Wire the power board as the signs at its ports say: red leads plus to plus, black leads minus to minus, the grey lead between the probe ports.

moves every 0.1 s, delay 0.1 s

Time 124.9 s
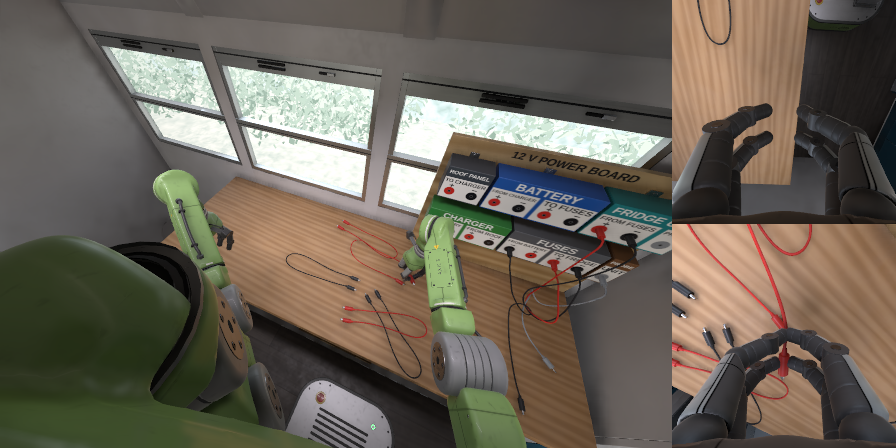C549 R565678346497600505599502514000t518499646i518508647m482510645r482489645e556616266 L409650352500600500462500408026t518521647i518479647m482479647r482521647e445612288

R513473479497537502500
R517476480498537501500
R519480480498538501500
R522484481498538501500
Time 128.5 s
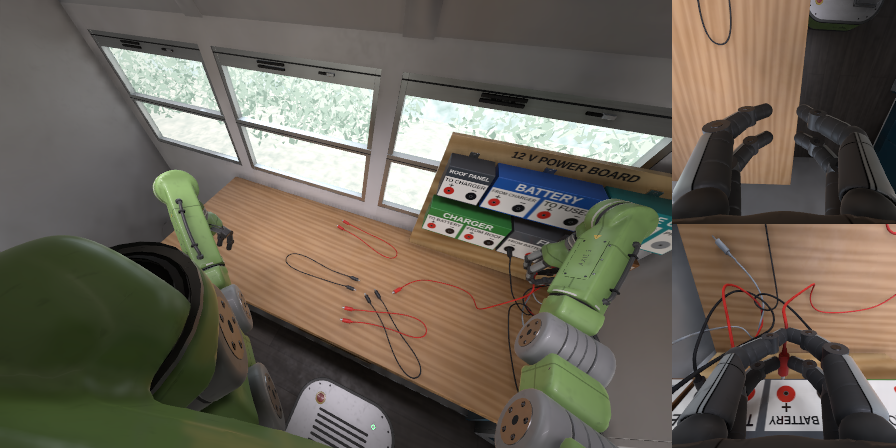C550 R645652330501600503407500537000t518499646i518508647m482510645r482489645e594610272 L409650351500600500462500408026t518521647i518479647m482479647r482521647e445612288

R499499499
Rt500539466
hold
hold
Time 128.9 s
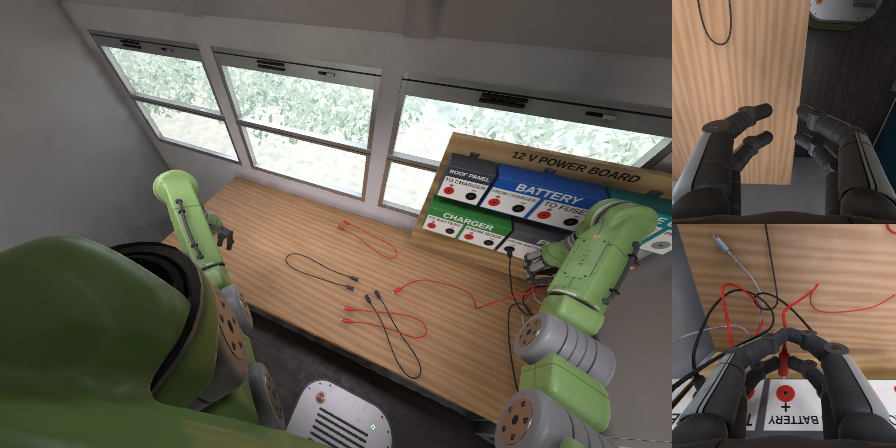C549 R644652330501600503407500537000t518500646i518508647m482510645r482489645e594610272 L409650351500600500462500408026t518521647i518479647m482479647r482521647e445612288

hold
R502501506500497500500
R504502513500495500500
R505501515500496500500
R504500512
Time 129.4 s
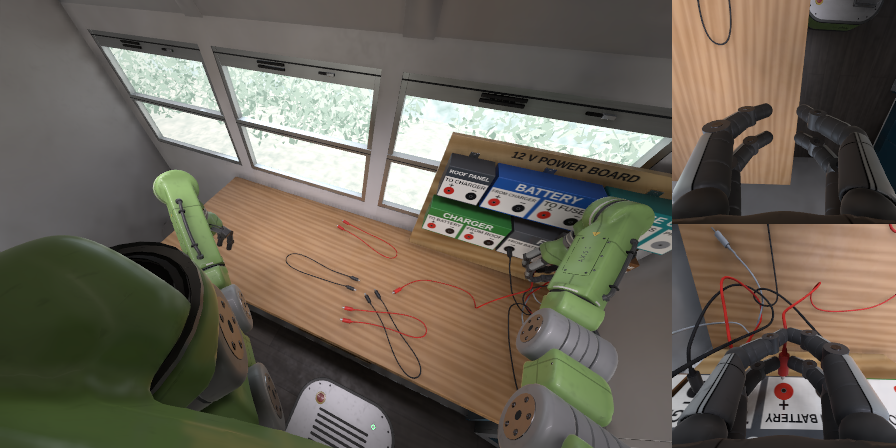C549 R646653334501600503405500532000t518500646i518508647m482510645r482489645e596606276 L409650351500600500462500408026t518521647i518479647m482479647r482521647e445612288

R503499508
R502499504
R502499503
R502498503
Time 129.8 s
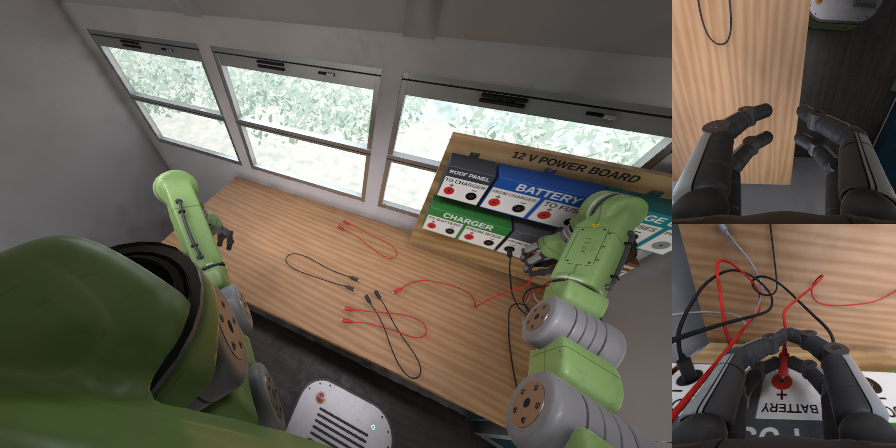C550 R647653337501600503405500532000t518500646i518508647m482510645r482489645e597603278 L409650351500600500462500408026t518521647i518479647m482479647r482521647e445612287

R501496502
R501495501
R501495501
R501496501501500499500
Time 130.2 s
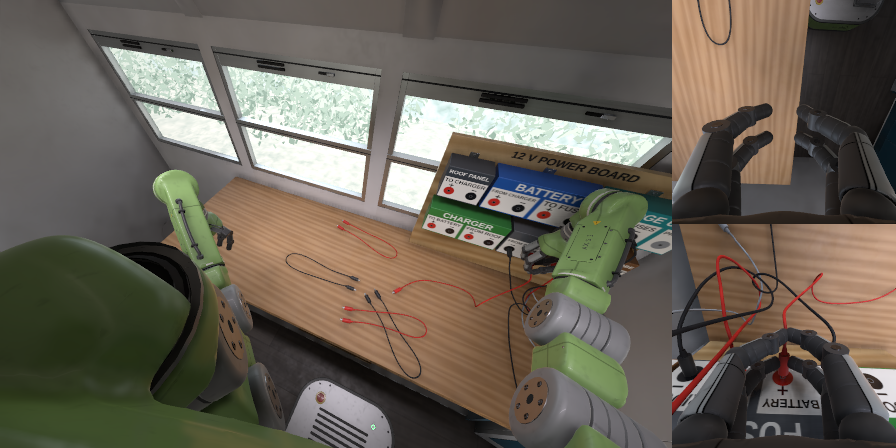C549 R648652338500600502405500532000t518500646i518508647m482510645r482489645e598602279 L409650352500600500462500408026t518521647i518479647m482479647r482521647e445612288

R501498502
R502499504
R503498507
R504497509
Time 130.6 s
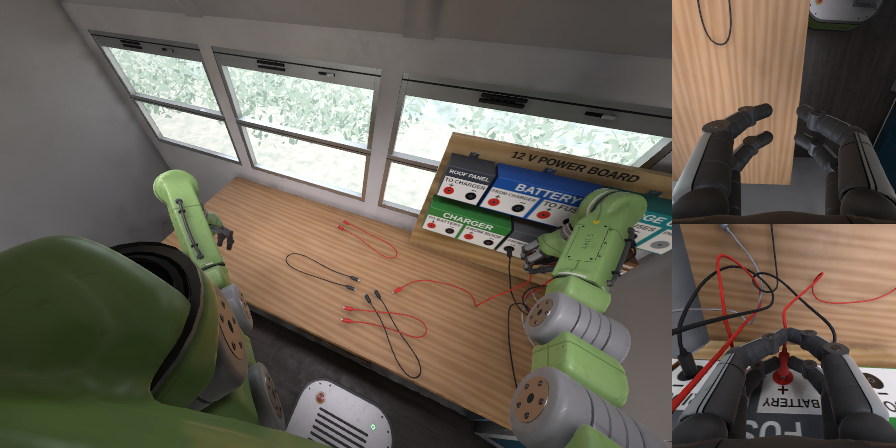C549 R648652339501600503405500532000t518500646i518508647m482510645r482489645e598601280 L409650352500600500462500408026t518521647i518479647m482479647r482521647e445612288

R504496509502500499500
R504497509503500499500
R503501508m500452456r500547458
R502501506
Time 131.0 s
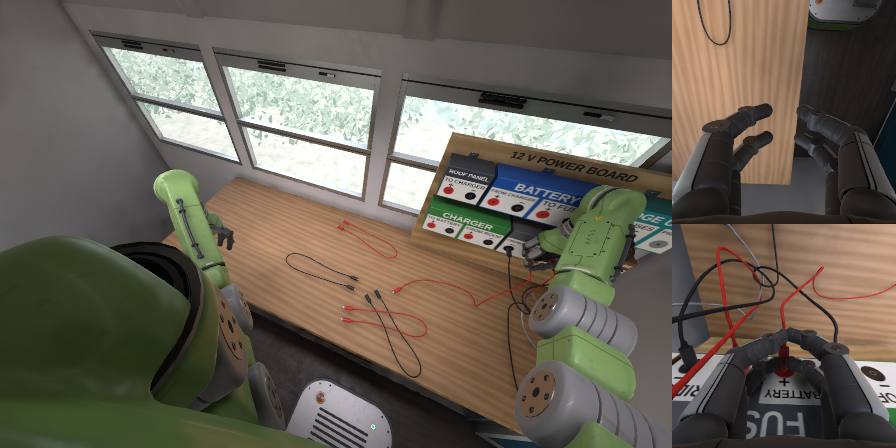C549 R649651342501600505406500533000t518500646i518508647m482509645r482490644e600599281 L409650352500600500462500408026t518521647i518479647m482479647r482521647e446612289

R501501503
R500501501499499500500
hold
R499502500t501536469i500450452m500454460r500546461
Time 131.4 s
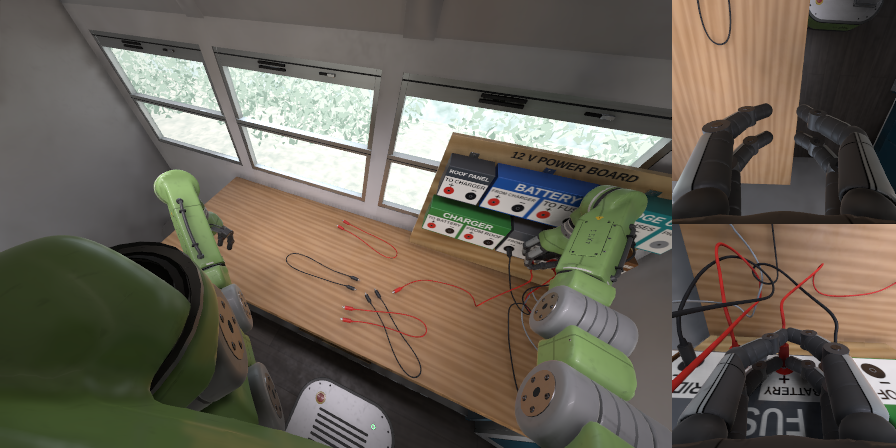C549 R649651342501600504405500532000t518500646i518508647m482508644r482490644e599599281 L409650352500600500462500408026t518521647i518479647m482479647r482521647e445612289

Rt501531474i500455461m500459468r500541469
Rt501526480i500461470m500465476r500535477
Rt500520486i500468479m500473484r500528484
Rt500513491i500477486m500481490r500519490
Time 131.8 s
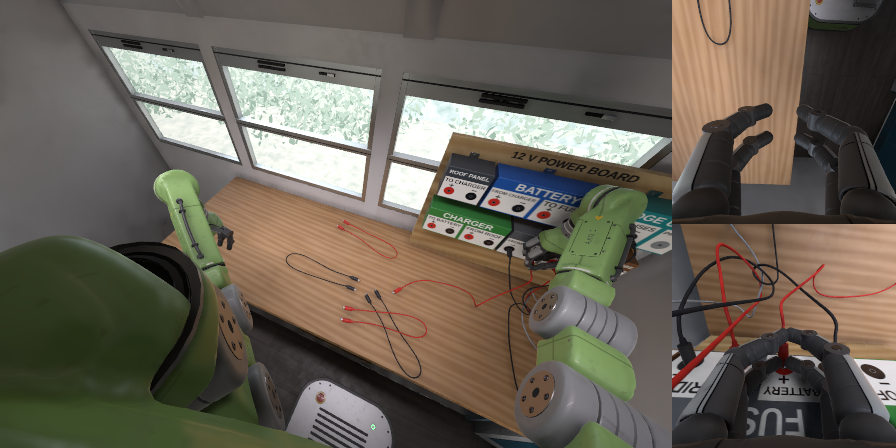C549 R649651341501600504405500532000t518498645i518508646m482508644r482490645e599599281 L409650352500600500462500408026t518521647i518479647m482479647r482521647e445612288

Rt500509494i500483491m500486494r500514494
R499501500t500502496i500491494m500492496r500509496
R499500499t500488499i500505499m500502500r500499500
Rt500480501i500516502m500510502r500492502
R499500499t500481502i500517503m500512503r500491502
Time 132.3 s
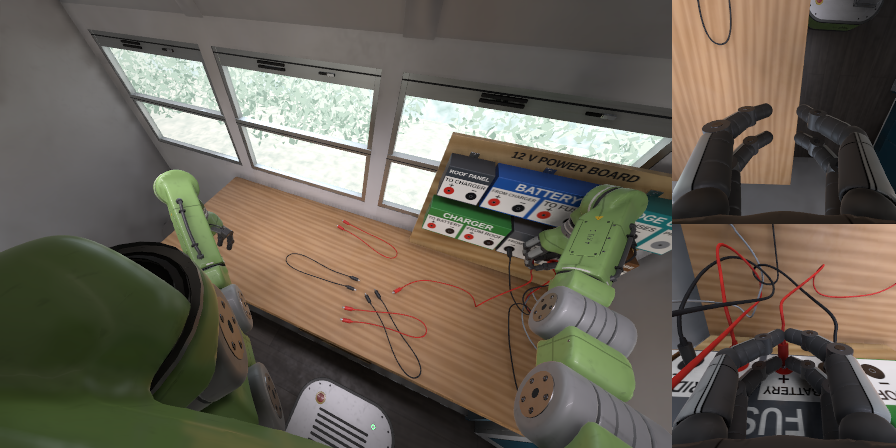C549 R649651341501600504405500532010t518487645i518513646m482510645r482488645e599600280 L409650352500600500462500408026t518521647i518479647m482479647r482521647e445612288

R498500496t500490501i500511502m500511502r500491502
R497498493t500498501i500503500m500504501r500496501
R497498493t500501500i500499499r500499500
Rt500502501m500499500
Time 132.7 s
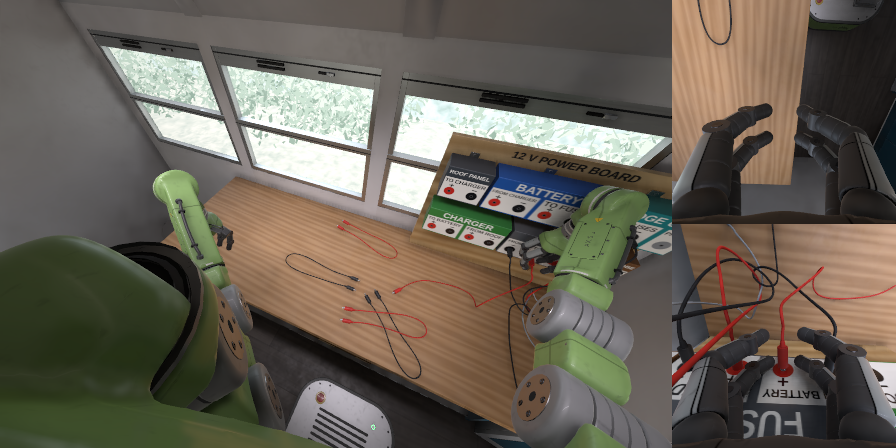C550 R648651339501600504405500532029t518477646i518522647m482520647r482480647e598602279 L409650351500600500462500408026t518521647i518479647m482479647r482521647e445612287

Rt500502500i500498500
Rt500502500
hold
Rt500501500
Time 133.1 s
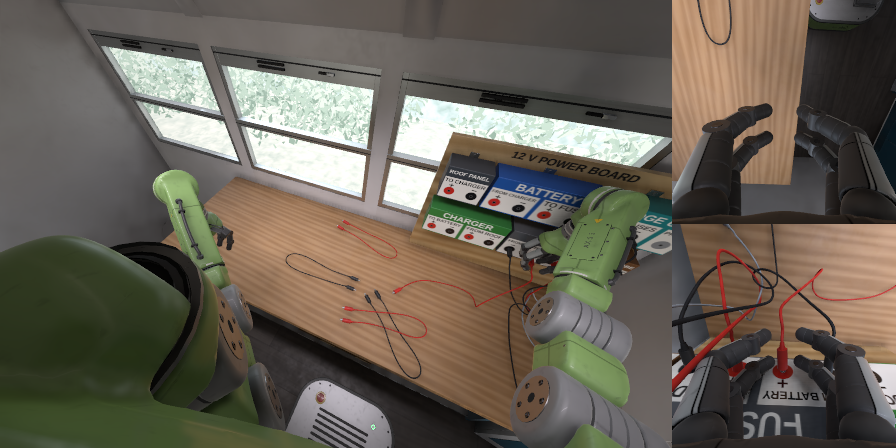C550 R648651339501600504405500532025t518479646i518521647m482519647r482481647e598601279 L409650351500600500462500408026t518521647i518479647m482479647r482521647e445612287

R499500497t500501500i500498500m500499500r500501500
R498502493500502500500t500502499i500494498m500494498r500505498
R496505488501505500500t500509497i500485495m500486495r500514495
R495506486501506500500t500501500i500497499m500497499r500502500
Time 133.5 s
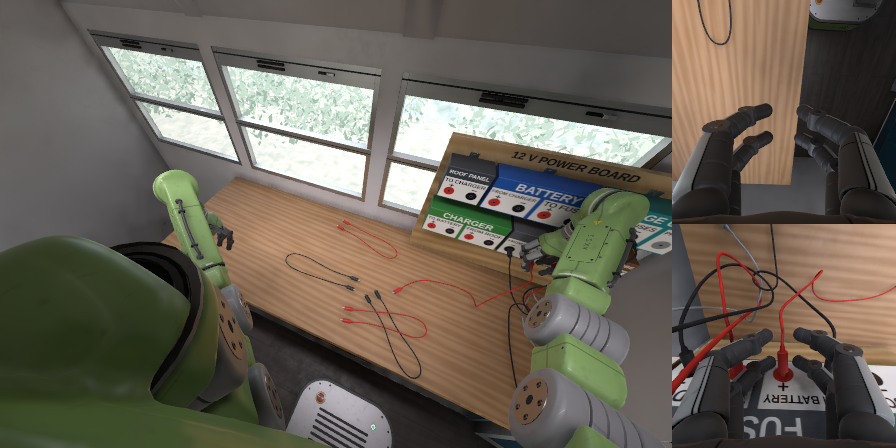C550 R647652337502600504406500535015t518483645i518514645m482513645r482486645e597605277 L409650351500600500462500408026t518521647i518479647m482479647r482521647e445612287

R495506487501505500500t500504499i500493498m500494498r500506499
R496504491500503500500t500497502i500507503m500508503r500493503
Rr500494502
Ri500507502m500507502
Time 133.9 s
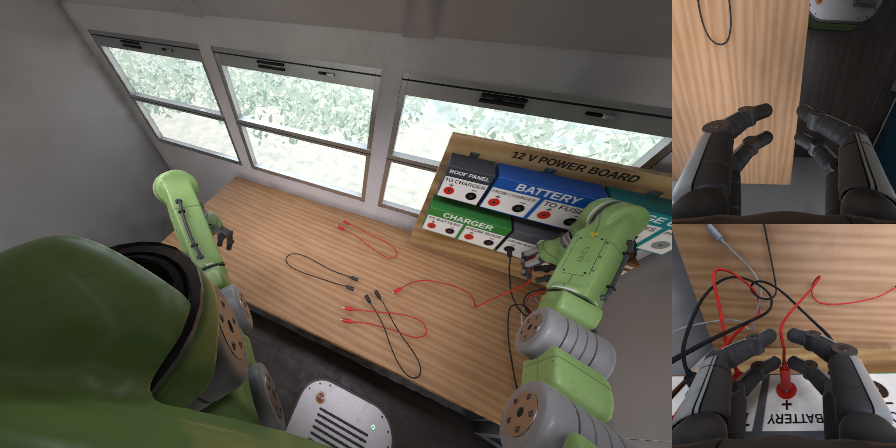C549 R646654334502600505408500540017t518483646i518516647m482517647r482483647e595609274 L409650351500600500462500408026t518521647i518479647m482479647r482521647e445612288

Rt500502500i500498500m500498500r500503500
Rt500505500i500495500m500495500r500505500
Rm500495500r500505500
Rt500505500i500495500m500495500r500505500
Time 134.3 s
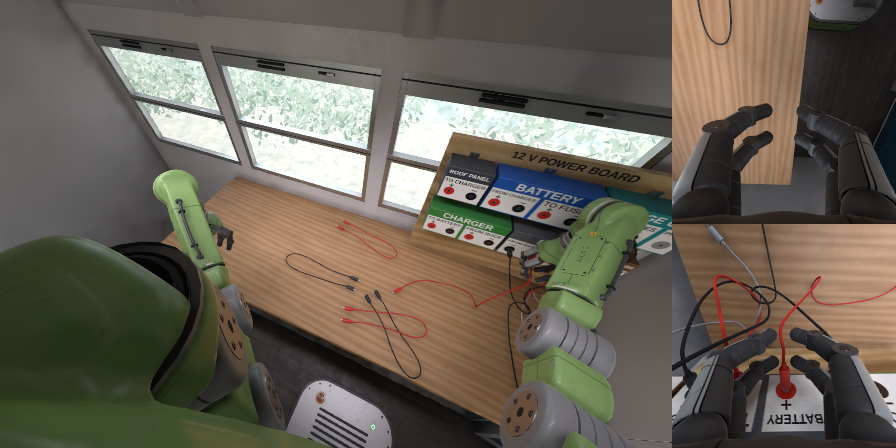C550 R646654334502600505408500539009t518487647i518512647m482513647r482487647e595609274 L409650351500600500462500408026t518521647i518479647m482479647r482521647e445612288

Rt500505500i500495500m500495500r500505500
Rt500505500i500495500m500495500r500505500
Rt500505500i500495500m500495500r500505500
Rt500505500i500494500m500499500r500501500
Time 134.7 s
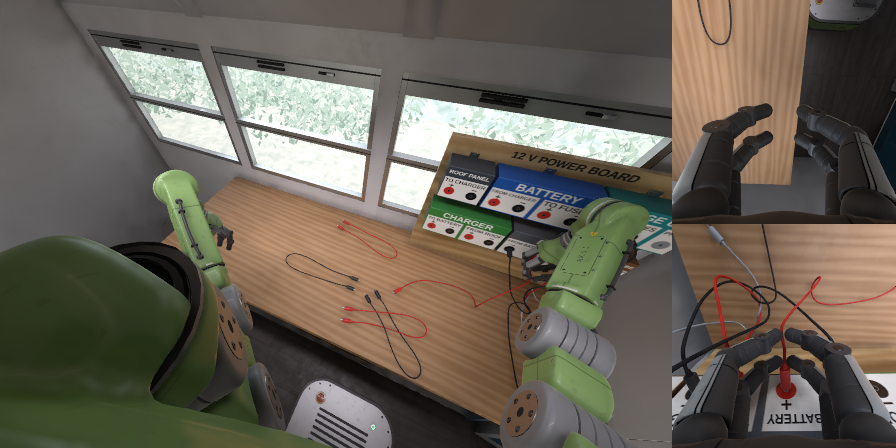C549 R646654334502600505408500539000t518493647i518507647m482510648r482491648e595609274 L409650351500600500462500408026t518521647i518479647m482479647r482521647e445612288

Rt500505500i500494500
Rt500506500i500493499
Rt500505498i500491496m500492497r500508497
Rt500519489i500471483m500472485r500528485
Rt500533476i500454462m500455466r500545466
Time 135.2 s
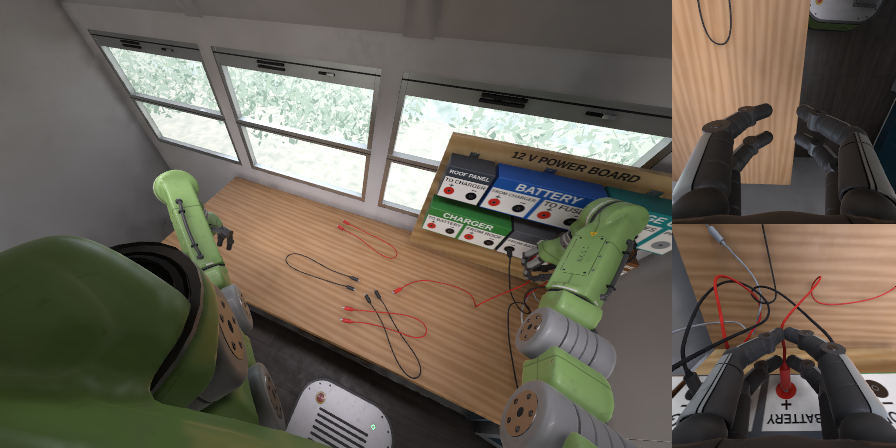C549 R646654334502600505408500539000t518496647i518506648m482509647r482492647e595609274 L409650351500600500462500408026t518521647i518479647m482479647r482521647e445612288

Rt500541465i500446443m500446447r500554447
R500498500
R499496501t500539467m500447448
R499495502i500446444
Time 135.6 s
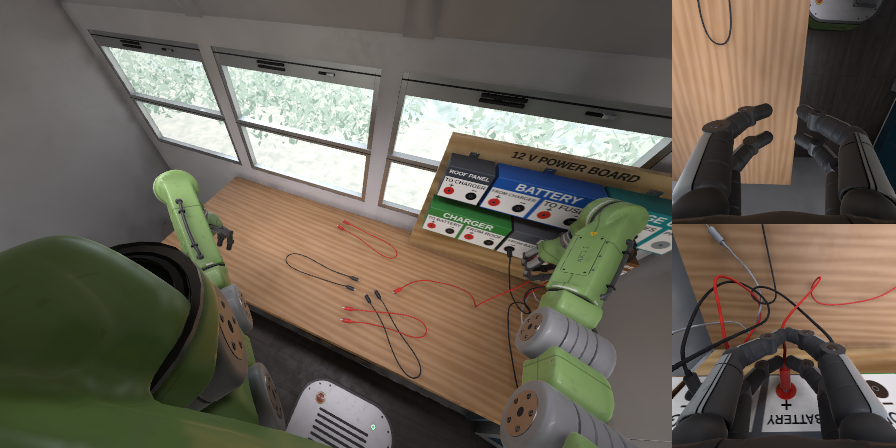C549 R646654334502600504408500540000t518498645i518506648m482508647r482492647e595608275 L409650352500600500462500408026t518521647i518479647m482479647r482521647e445612288

R500494502
R501495502t501538468
hold
hold
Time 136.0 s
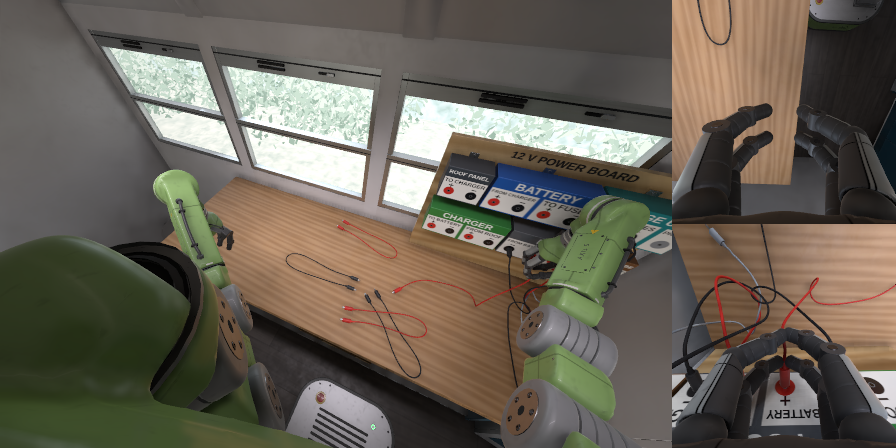C549 R646653335501600504408500540000t519498646i518506648m482508647r482492647e596608276 L409650352500600500462500408026t518521647i518479647m482479647r482521647e445612288

R501498502t500538468
R501497503
R502496504
R503496505
R503496506
hold
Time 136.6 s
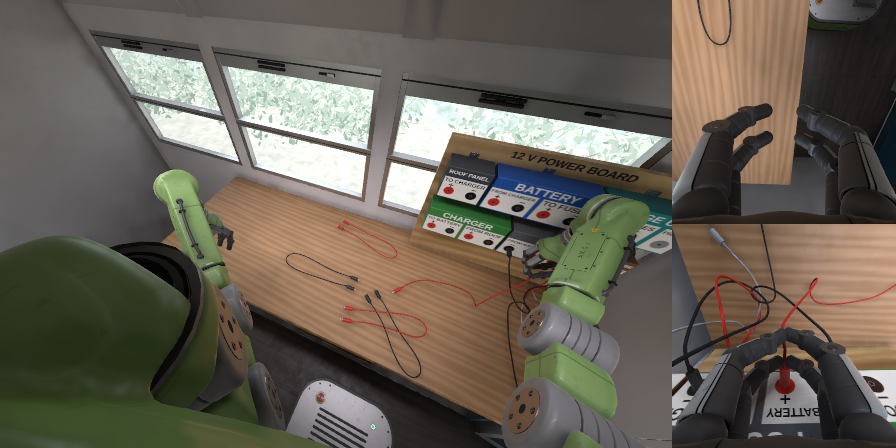C549 R646652336501600504408500540000t518498646i518506648m482508647r482492647e597606277 L409650352500600500462500408026t518521647i518479647m482479647r482521647e445612289

hold
hold
hold
R501498504
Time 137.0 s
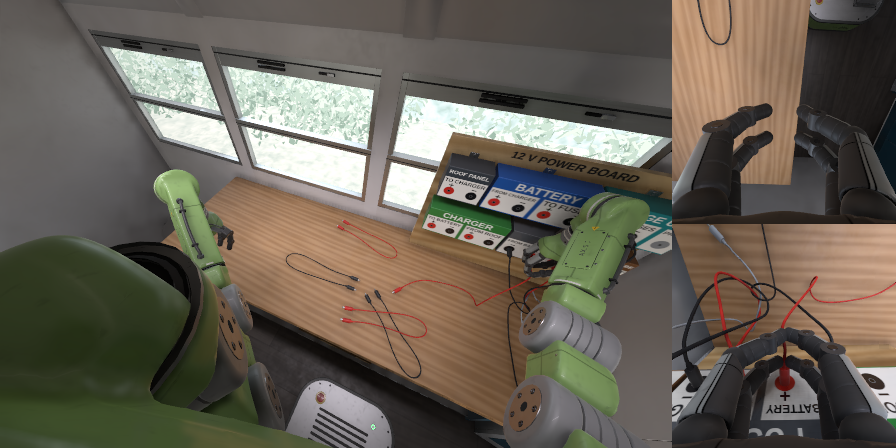C549 R646652336501600504408500540000t518498646i518506648m482508647r482492647e596606276 L409650352500600500462500408026t518521647i518479647m482479647r482521647e445612288

R502498506
R503497508
R505497510
R505497511501500499500
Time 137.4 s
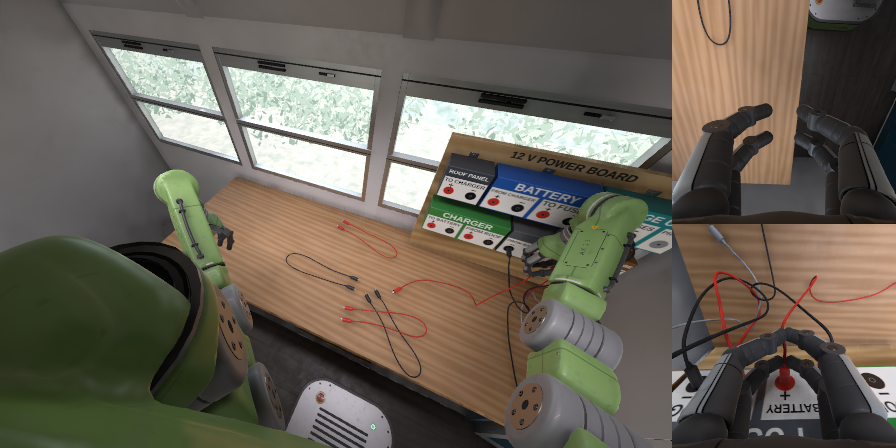C549 R647652338501600504408499540000t518498646i518506648m482508647r482492647e598605279 L409650352500600500462500408026t518521647i518479647m482479647r482521647e446612289

R505497512r500553448
R506498512
hold
hold
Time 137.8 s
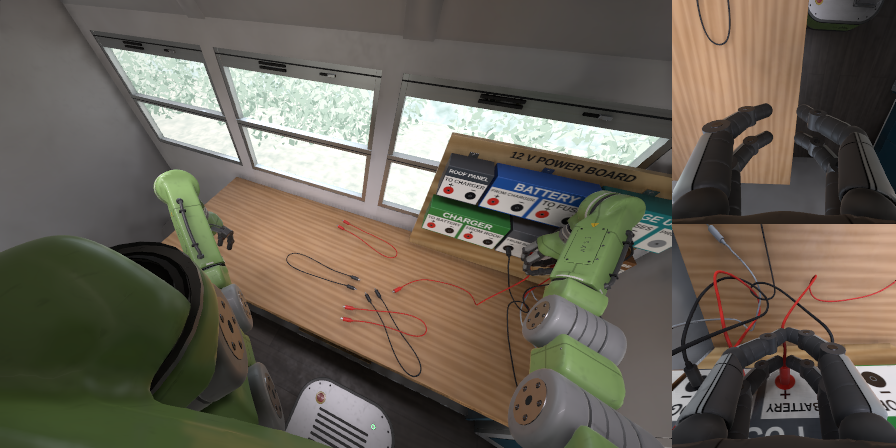C549 R648652339501600504408499540000t518498646i518506648m482508647r482492647e599604280 L410650353500600501462501408026t518521647i518479647m482479647r482521647e446612290

hold
R504497508
R502497505t500537469i500447445m500447449r500553449
R502498503t500527480i500457463m500457466r500543466
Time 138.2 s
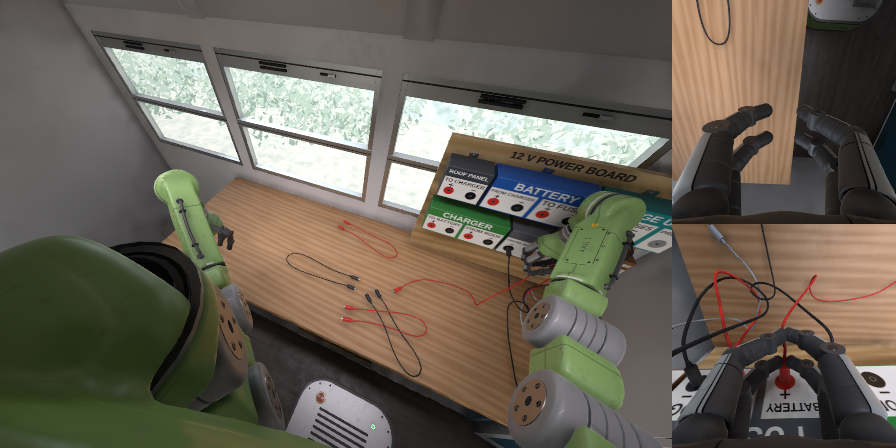C549 R647652338501600504408500540000t518498646i518506648m482508647r482492647e598605279 L409650353500600500462500408026t518521647i518479647m482479647r482521647e446612290

R501498502t500503495i500486489m500485490r500515490
Rt500484500i500512498m500510499r500490499
Rt500483501i500516500m500513500r500486500
Rt500485502i500515502m500515501r500485501
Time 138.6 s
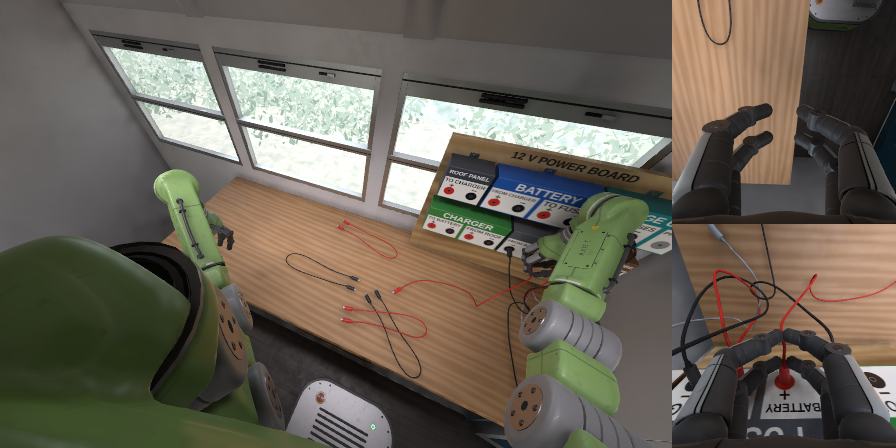C549 R647652337502600505408500540012t518485645i518513645m482514645r482485646e597605277 L409650352500600500462500408026t518521647i518479647m482479647r482521647e445612288

Rt500494501
Rm500502500r500498500
R499498497r500502500
hold
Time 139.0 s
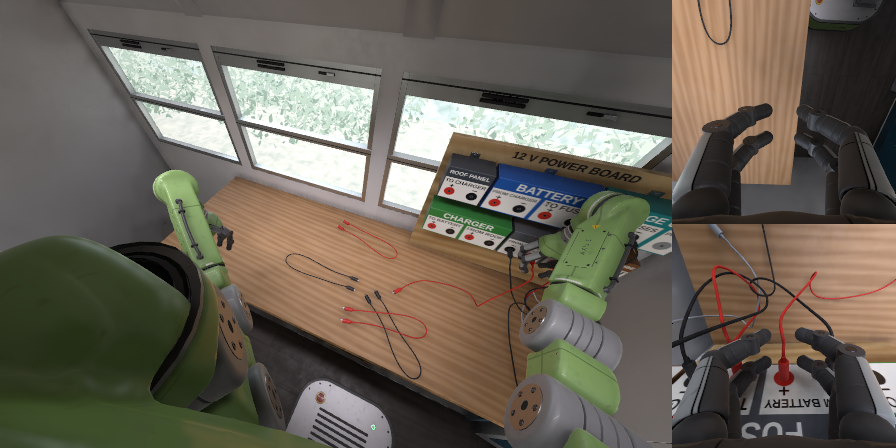C550 R647652337502600505408500540026t518479646i518521647m482522646r482477646e596606276 L409650351500600500462500408026t518521647i518479647m482479647r482521647e445612287

hold
R498493495
R496487490
R491484480
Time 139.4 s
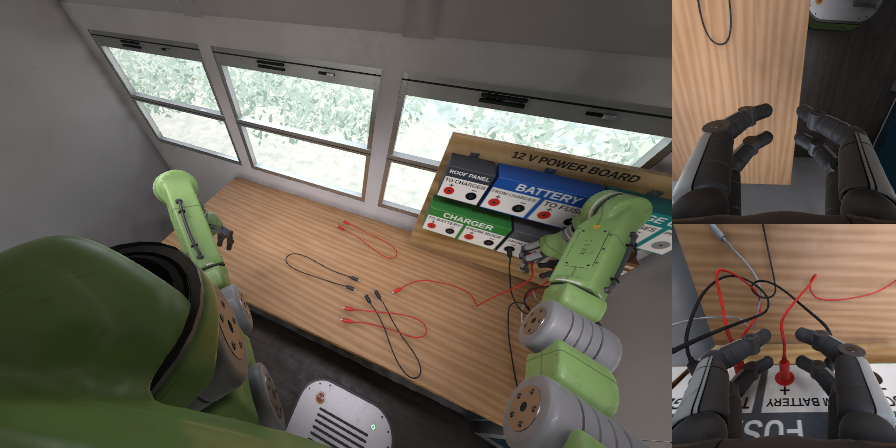C550 R646649335502600505408500540026t518479646i518521647m482522646r482479646e596606275 L409650351500600500462500408026t518521647i518479647m482479647r482521647e445612287

R488486470
R486493459
R486502451
R488508446
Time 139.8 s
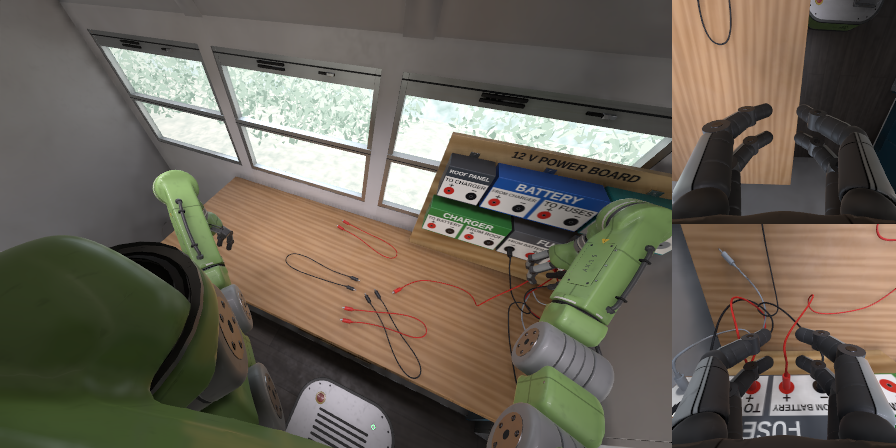C549 R640647317503600506408500540026t518479646i518521647m482522646r482479646e590613265 L409650351500600500462500408026t518521647i518479647m482479647r482521647e445612288

R490510444
R492511449
R493510455
R495508463
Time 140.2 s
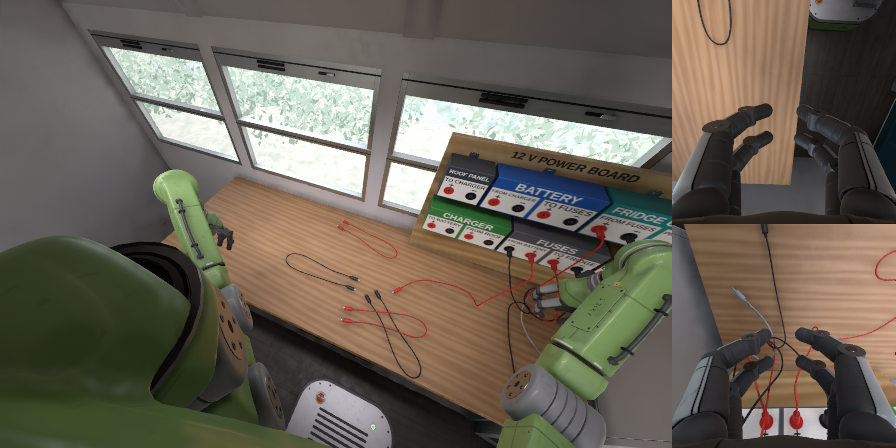C549 R637651298503600506408500540026t518479646i518521647m482522646r482479646e582619250 L409650352500600500462500408026t518521647i518479647m482479647r482521647e445612288

R496506471
R497505480
R498503487
R499502492
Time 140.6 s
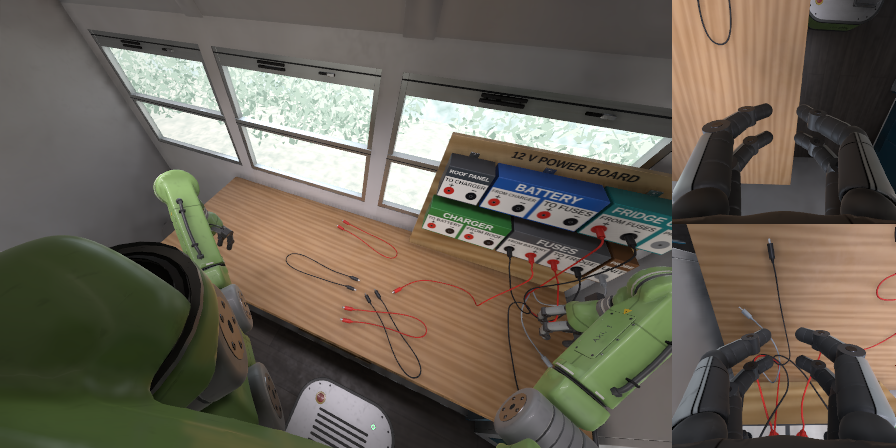C549 R636652291502600505408500540026t518479646i518521647m482522646r482479646e579621245 L409650352500600500462500408026t518521647i518479647m482479647r482521647e445612288

Re494479495
R500500498
hold
hold
B502504500
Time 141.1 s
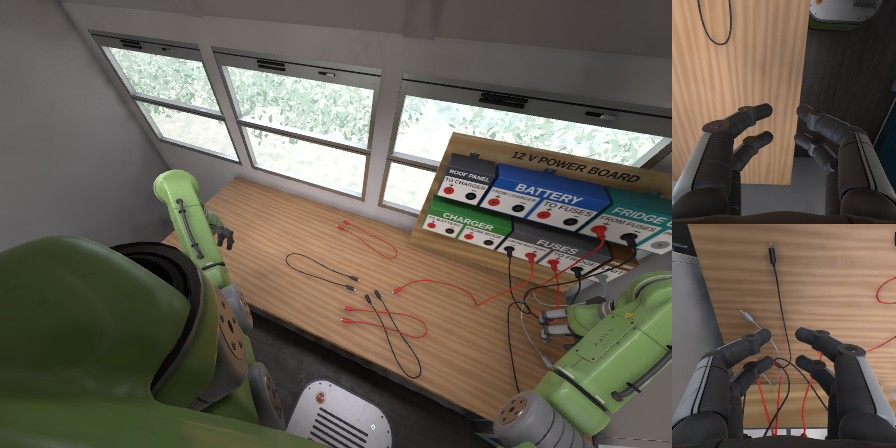C549 R636653290502600505408500540026t518479646i518521647m482522646r482479646e579621244 L409650352500600500462500408026t518521647i518479647m482479647r482521647e445612288

B507515500
B513530500
B518541500
B519543500
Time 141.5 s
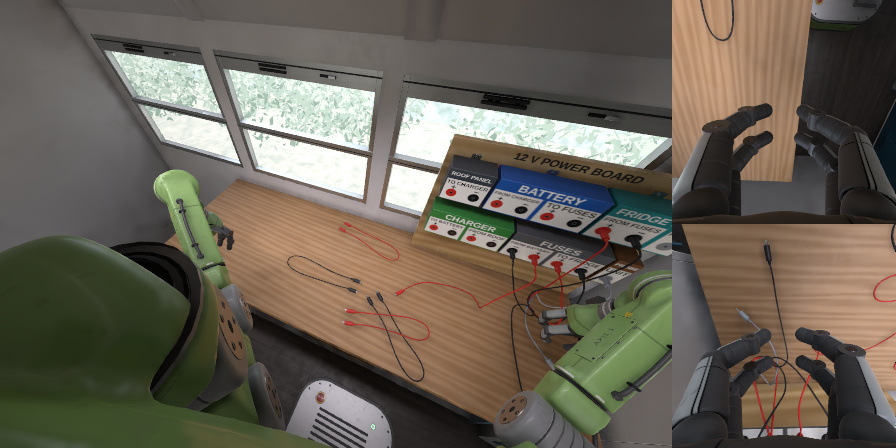C549 R635653291501600505408499540026t518479646i518521647m482522646r482479646e574621249 L408649353499600501462500408026t518521647i518479647m482479647r482521647e440612293

B516535501
B509521501
hold
hold
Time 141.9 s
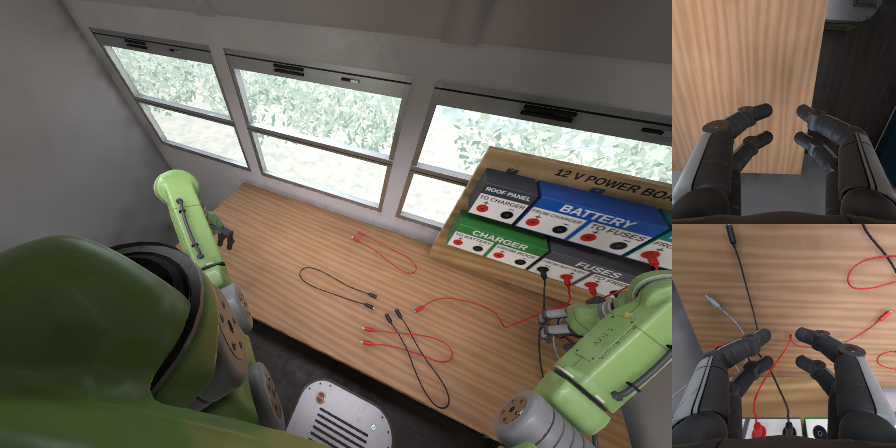C550 R638652288503600504408501540026t518479646i518521647m482522646r482479646e582621240 L411652350501600499462499408026t518521647i518479647m482479647r482521647e449612283

hold
hold
hold
hold
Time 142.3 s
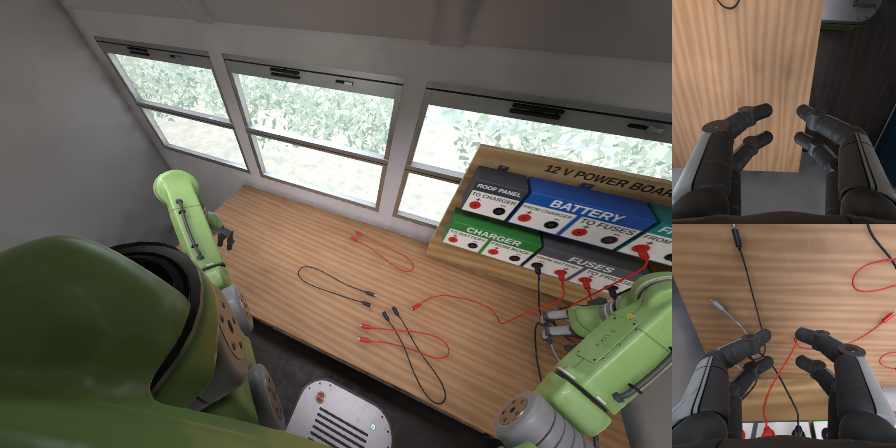C549 R635653291501600505408499540026t518479646i518521647m482522646r482479646e577621247 L408649352499600501462500408026t518521647i518479647m482479647r482521647e443612290

hold
hold
hold
hold
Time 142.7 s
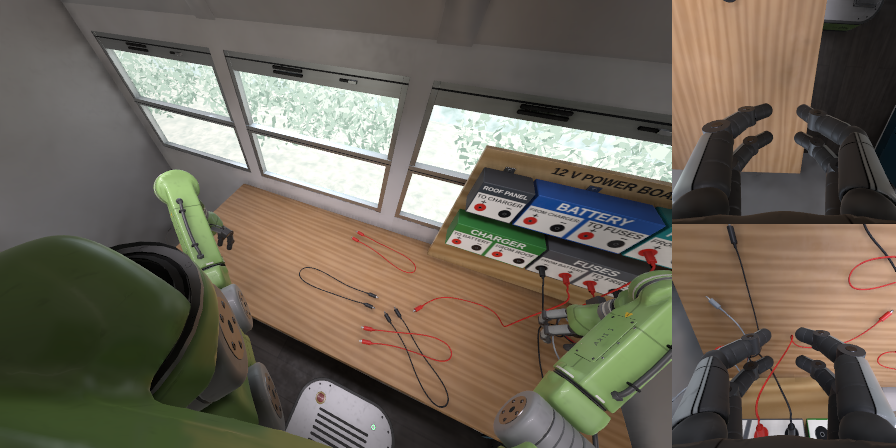C550 R636653290502600505408500540026t518479646i518521647m482522646r482479646e579621244 L409650351500600500462500408026t518521647i518479647m482479647r482521647e445612288

R502504492
R502508485500501500500e497504492
R502513478500508500500e494506487
R503515473501517501500e493506485
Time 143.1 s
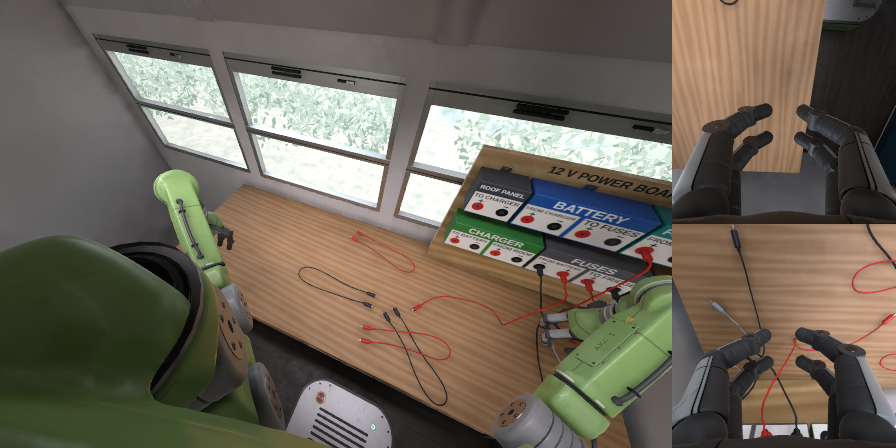C549 R637656285502600505410500544026t518479646i518521647m482522646r482479646e577623241 L409650352500600500462500408026t518521647i518479647m482479647r482521647e445612288

R504515473501527502500e493506486
R505512476501533502500
R504511480501536502500
R503510482501536502500
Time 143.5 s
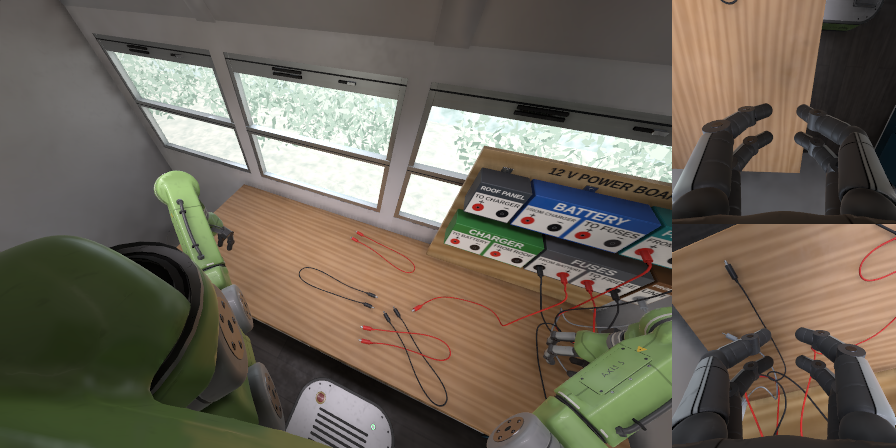C549 R639662275502600506437496578026t518479646i518521647m482522646r482479646e575627237 L409651352500600500462500408026t518521647i518479647m482479647r482521647e445613288

R503509483501536502500
R503508484501536502500
R502508484501536503500
R502508484501536503500
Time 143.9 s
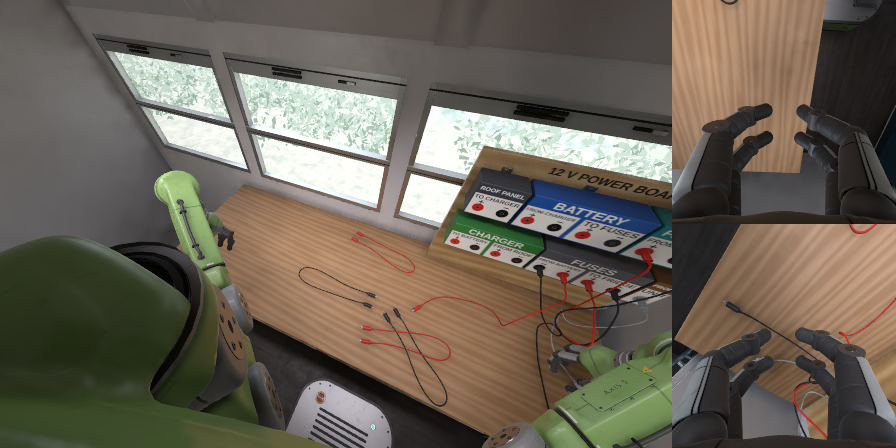C549 R640666268501600507484494599026t518479646i518521647m482522646r482479646e574632234 L409651352500600500462500408026t518521647i518479647m482479647r482521647e445613288

R502508485501536502500
R502509486501536502500
R502509486501536503500
R503509485501537503500
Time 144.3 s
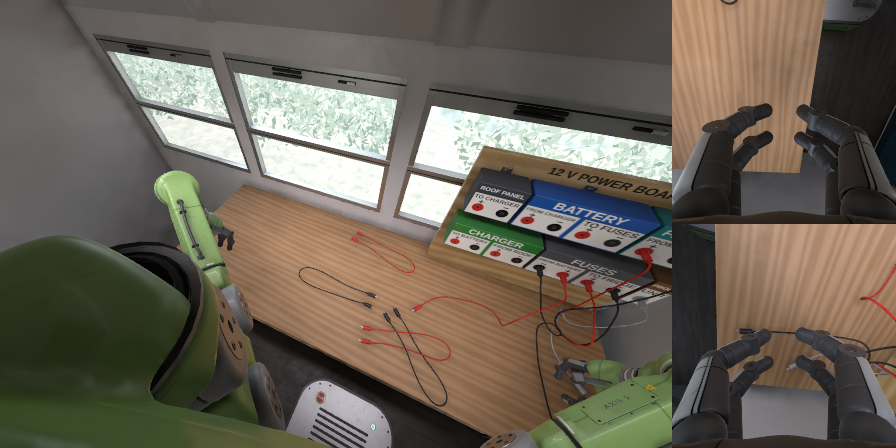C549 R641670263501600507536493593026t518479646i518521647m482522646r482479646e574636232 L409651352500600500462500408026t518521647i518479647m482479647r482521647e445613288

R502509485501536503500
R502510486501536503500
R502511486501536503500
R502511485500536503500
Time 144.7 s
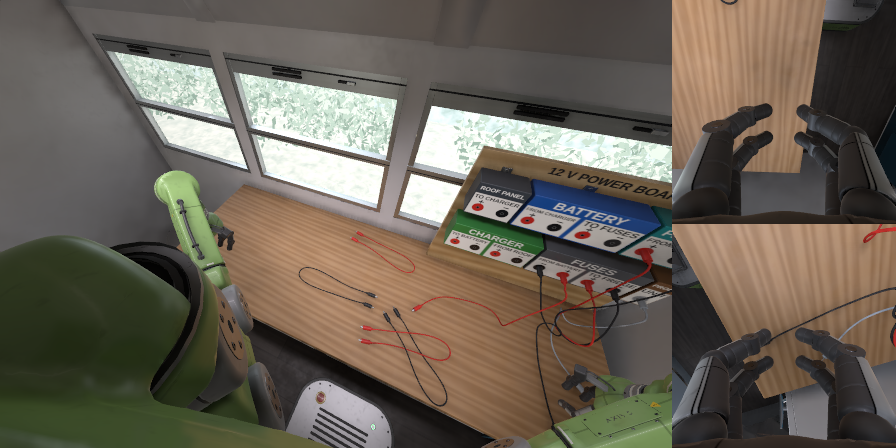C549 R642673258501600508574494567026t518479646i518521647m482522646r482479646e573640230 L409651352500600500462500408026t518521647i518479647m482479647r482521647e445613288

R502512485500536503500
R503514484501536503500
R503517483501536503500
R503519482501534503500
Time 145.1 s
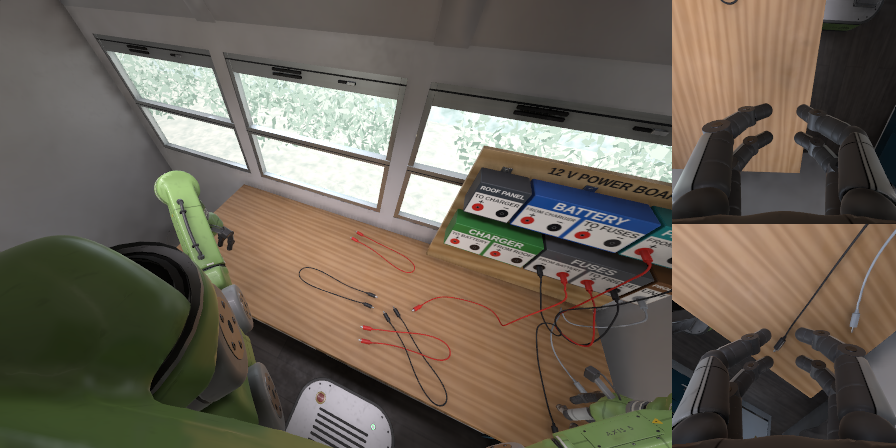C549 R643679252501600509598497521026t518479646i518521647m482522646r482479646e572644228 L409651352500600500462500408026t518521647i518479647m482479647r482521647e445613288

R502521482501524502500
R502521483500512501500
R502517487500504500500
R501511491
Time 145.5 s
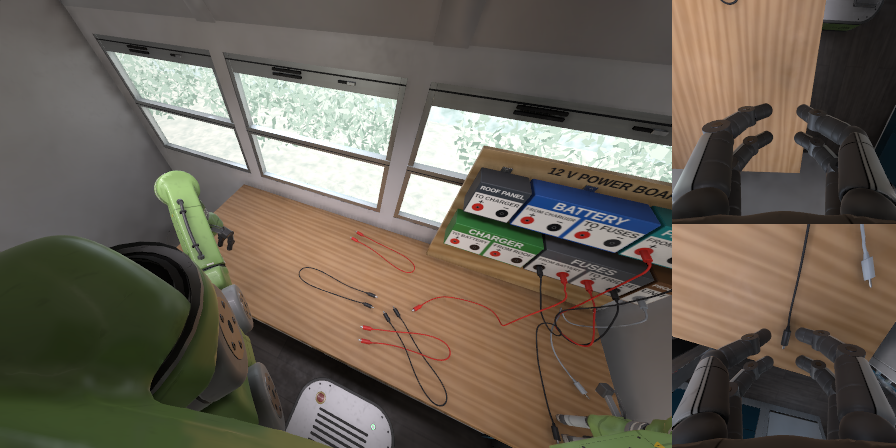C549 R644688245500600509600500492026t518479646i518521647m482522646r482479646e571646226 L409651352500600500462500408026t518521647i518479647m482479647r482521647e445613288

R500506495
hold
hold
hold
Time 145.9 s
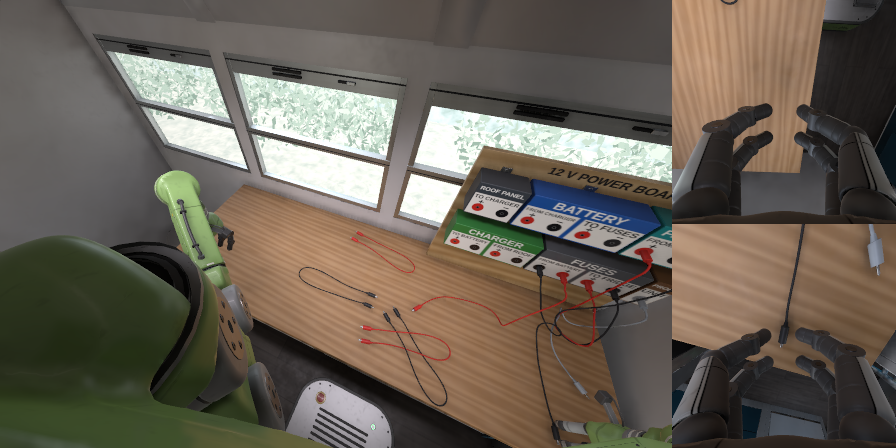C549 R644690243501600509600500492026t518479646i518521647m482522646r482479646e570646226 L409651352500600500462500408026t518521647i518479647m482479647r482521647e445613288

hold
hold
hold
R499500500
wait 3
R500506504500501500500
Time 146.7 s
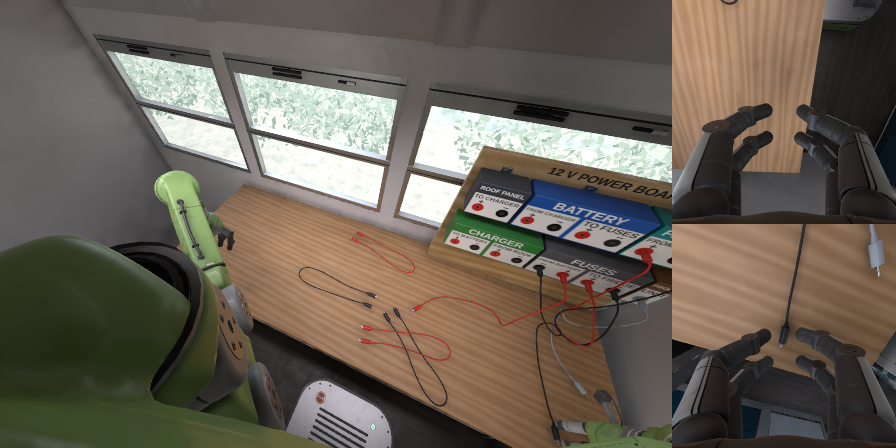C549 R644690244501600509600500492026t518479646i518521647m482522646r482479646e570646226 L409651352500600500462500408026t518521647i518479647m482479647r482521647e445613288

R501513508
R501516511500502500500
R501515510
R500516506
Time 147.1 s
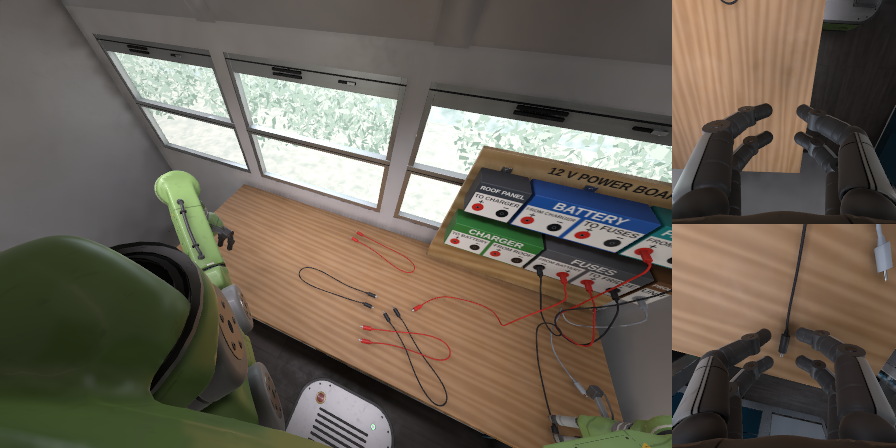C549 R644696248500600509600501490026t518479646i518521647m482522646r482479646e570646227 L409651352500600500462500408026t518521647i518479647m482479647r482521647e445613288

R500516502
R499513500
R500508499t500502500i500497500m500498500r500502500
R500504499t500505500i500495500m500496500r500504500
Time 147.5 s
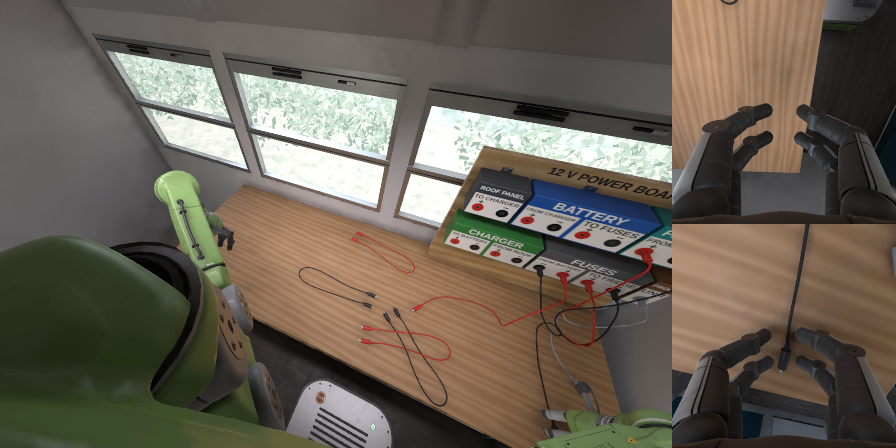C549 R645702248501600509600500490025t518479646i518520647m482521646r482479646e569646227 L409651352500600500462500408026t518521647i518479647m482479647r482521647e445613288

R499502499i500495500r500504500
R499501499t500505500i500495500m500496500r500504500
R500501499t500505500i500495500m500496500r500504500
R500501499t500505500i500495500m500496500r500504500
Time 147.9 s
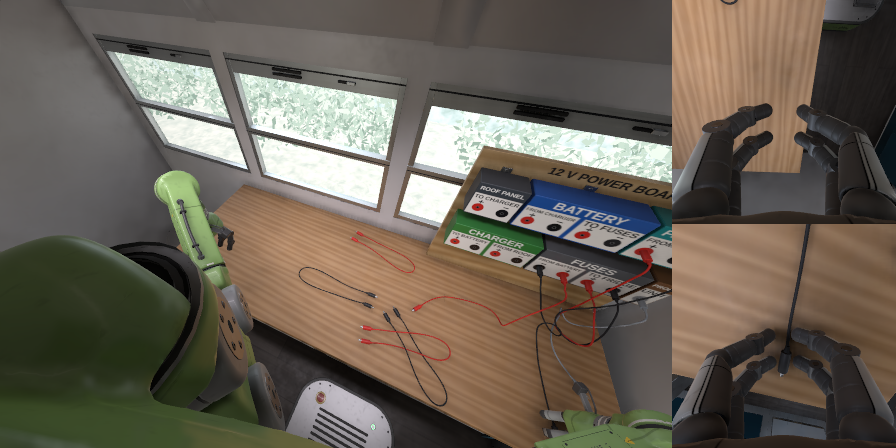C549 R645702248501600509599500490012t518486646i518514647m482517646r482484646e569646227 L409651352500600500462500408026t518521647i518479647m482479647r482521647e445613288

R500502499t500505500i500495500m500496500r500504500
Rt500505500i500495500m500496500r500504500
R500503499t500505500i500495500m500496500r500504500
Rt500505500i500494500m500501500r500499500
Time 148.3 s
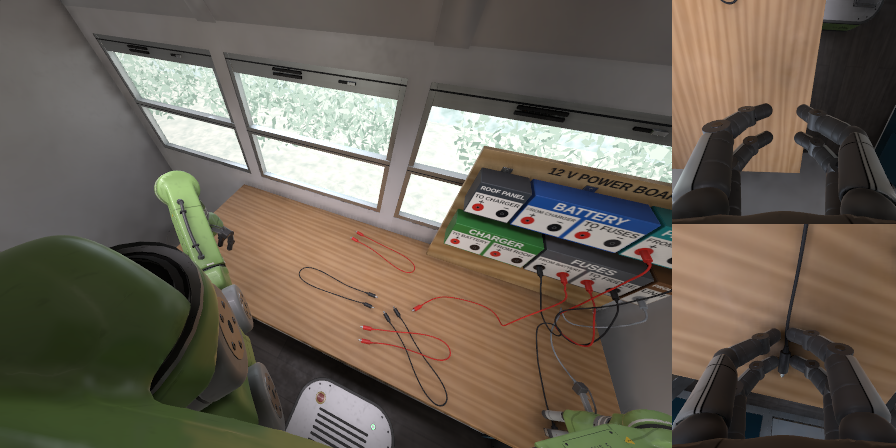C549 R645702248501600509599500490002t518491646i518509647m482514646r482486646e570646227 L409651352500600500462500408026t518521647i518479647m482479647r482521647e445613288

R499505499t500505500i500494500m500501500
R499506499500500500500t500505500i500494499
R499507499499500500500t500506500i500493499r500499501
R499507500499500501500t500509495i500485492m500489496r500511496
